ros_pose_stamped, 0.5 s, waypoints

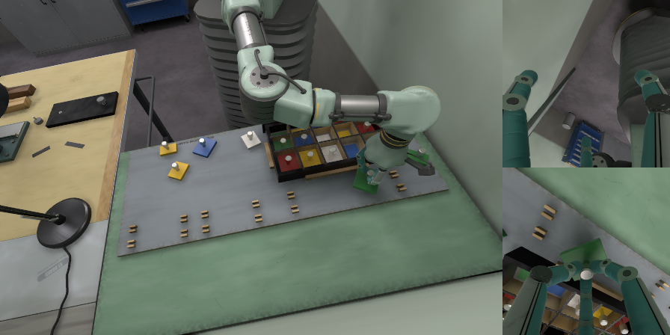R 488 -489 94, 0 0 -100, -84 -54 0, 15, tips 0 -15 146, 13 7 147, -14 8 146. L 263 158 353, -12 39 -91, 4 -92 -39, 142, tips 0 82 147, 71 -41 147, -71 -41 147. Base. Camera 347 -878 679, -26 45 -85, 93 34 -11
right_pose: {position: {x: 0.4877, y: -0.4893, z: 0.0939}, orientation: {x: 0.879, y: -0.477, z: 0.003, w: 0.001}}
right_gripper: {position: 0.0146}
right_thumb: {thumb_x: 0.0000, thumb_y: -0.0148, thumb_z: 0.1459}
right_index: {index_x: 0.0129, index_y: 0.0071, index_z: 0.1466}
right_middle: {middle_x: -0.0143, middle_y: 0.0079, middle_z: 0.1462}
left_pose: {position: {x: 0.2635, y: 0.1578, z: 0.3533}, orientation: {x: -0.978, y: -0.033, z: 0.052, w: 0.200}}
left_gripper: {position: 0.1421}
left_thumb: {thumb_x: 0.0000, thumb_y: 0.0820, thumb_z: 0.1466}
left_index: {index_x: 0.0711, index_y: -0.0410, index_z: 0.1465}
left_middle: {middle_x: -0.0711, middle_y: -0.0410, middle_z: 0.1465}
base: {forward: 0.0000, left: 0.0000, turn_left: 0.000}

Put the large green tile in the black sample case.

right_pose: {position: {x: 0.4944, y: -0.4100, z: 0.1226}, orientation: {x: 0.946, y: -0.324, z: 0.003, w: 0.000}}
right_gripper: {position: 0.0003}
right_thumb: {thumb_x: 0.0000, thumb_y: -0.0026, thumb_z: 0.1401}
right_index: {index_x: -0.0041, index_y: -0.0018, index_z: 0.1367}
right_middle: {middle_x: 0.0017, middle_y: -0.0009, middle_z: 0.1373}
left_pose: {position: {x: 0.2633, y: 0.1583, z: 0.3533}, orientation: {x: -0.978, y: -0.031, z: 0.053, w: 0.202}}
base: {forward: -0.0002, left: -0.0001, turn_left: 0.000}
